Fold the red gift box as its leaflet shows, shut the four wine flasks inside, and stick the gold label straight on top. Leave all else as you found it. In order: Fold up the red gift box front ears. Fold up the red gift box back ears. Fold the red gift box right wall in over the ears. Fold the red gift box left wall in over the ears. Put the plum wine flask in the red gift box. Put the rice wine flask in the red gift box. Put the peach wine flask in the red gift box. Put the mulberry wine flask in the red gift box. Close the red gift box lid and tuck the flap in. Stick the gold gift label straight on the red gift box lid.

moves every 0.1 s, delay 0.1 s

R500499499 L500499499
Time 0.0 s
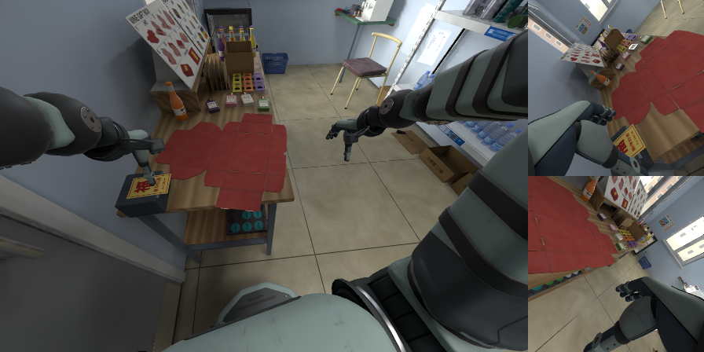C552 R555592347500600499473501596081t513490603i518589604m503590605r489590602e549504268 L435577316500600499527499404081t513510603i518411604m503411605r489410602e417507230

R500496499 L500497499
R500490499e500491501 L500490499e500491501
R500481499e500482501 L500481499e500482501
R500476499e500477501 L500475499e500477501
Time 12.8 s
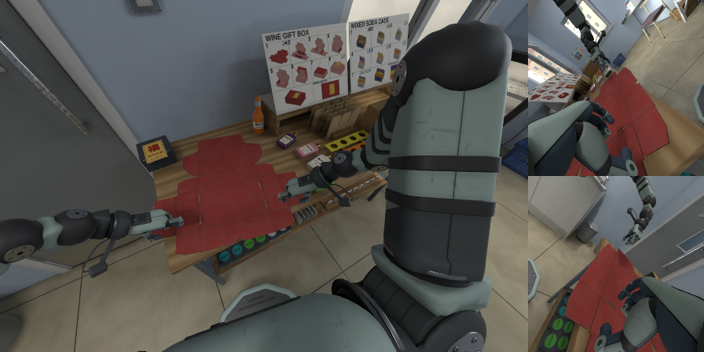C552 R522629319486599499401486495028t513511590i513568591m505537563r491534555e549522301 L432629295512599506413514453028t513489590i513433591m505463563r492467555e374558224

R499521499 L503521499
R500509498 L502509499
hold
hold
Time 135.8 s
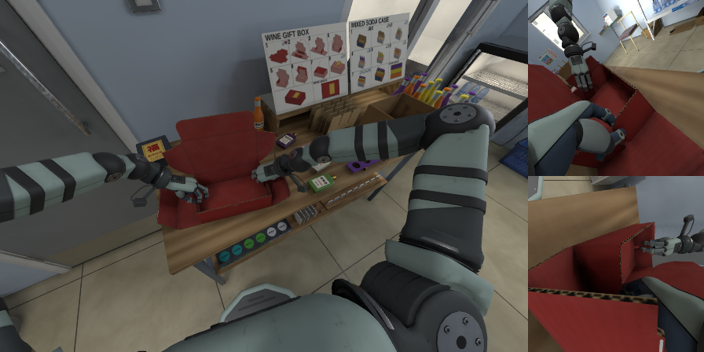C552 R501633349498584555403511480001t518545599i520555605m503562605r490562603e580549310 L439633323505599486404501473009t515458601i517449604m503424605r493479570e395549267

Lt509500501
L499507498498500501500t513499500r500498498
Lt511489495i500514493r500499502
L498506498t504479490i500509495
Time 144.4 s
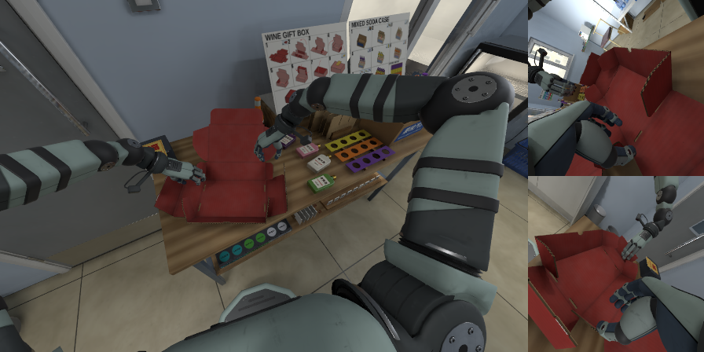C552 R504609352511599502401511495033t513517604i518562605m503563605r490563602e571536307 L436625339500597524400500500041t513484604i518437605m503424605r490437602e398544267

R500503503502504492500 L502498526m500503500
R499502502502503493500 L502499524502500500500m500503500
R500501501501502495500 L501499519m500503500
R500501500500501496500 L501499513m500503500
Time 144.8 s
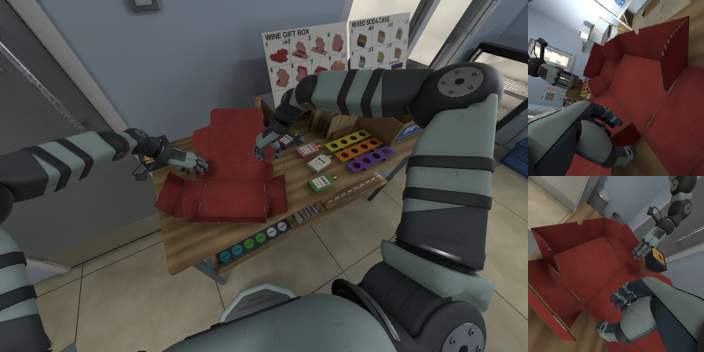C552 R504611353522598503402522500034t513516604i518562605m503563605r490563602e565534307 L437625350500596527400500501039t513484604i518437605m503428605r490437602e403548273

R500500499500501498500 L501499507m500503500
Lm500503500
Lm500503500
Lm500503500
Lm500503500
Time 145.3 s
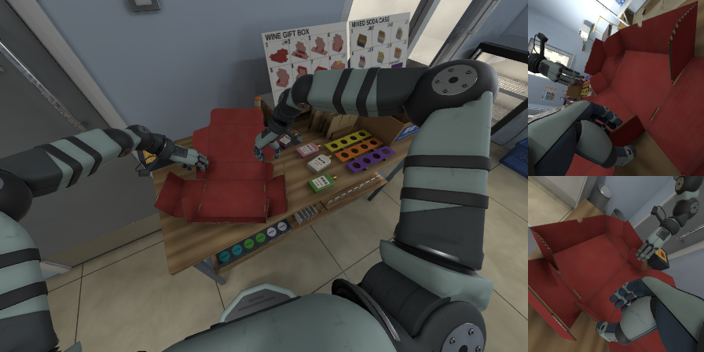C552 R504611354524597503403524501034t513516604i518562605m503563605r490563602e563533307 L437625353500596527400500501037t513484604i518437605m504432605r490437602e406550276

Lm500503500
Lm500503500
R501499499 Lm500503500
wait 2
Lt501500500i500501500
Lt505487501i500509501
Lt506474497i500517497
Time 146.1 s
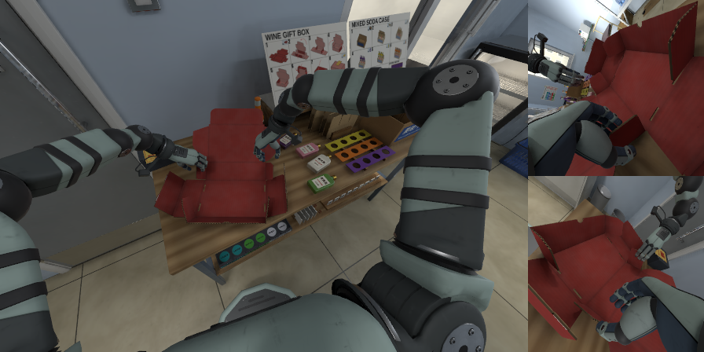C552 R505611354524597503403524501034t513516604i518562605m503563605r490563602e563533307 L437625353500596527400500501034t513484604i518437605m504437605r490437602e406550276

Li500518495
Li499518493
Lt501491497i499516493
Lt502487494i499516491
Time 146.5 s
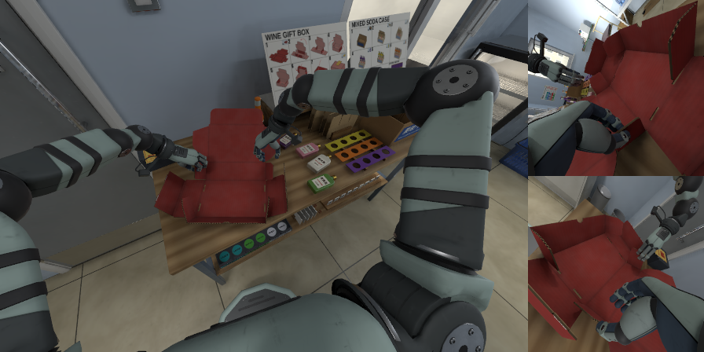C552 R505611354524597503403524501034t513516604i518562605m503563605r490563602e563533307 L437625353500596527400500501007t518464603i518452603m504437605r490437602e406550276

Lt502481490i498516491
Lt502476486i497516491
Lt502473484
Lt503470481
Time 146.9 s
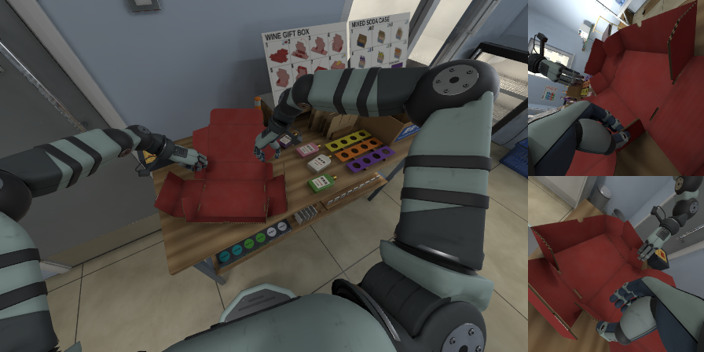C552 R505611354524597503403524501034t513516604i518562605m503563605r490563602e563533307 L437625353500596527400500501006t518464603i517455602m504437605r490437602e406550276

Lt502467478
hold
R501501499
R503510499
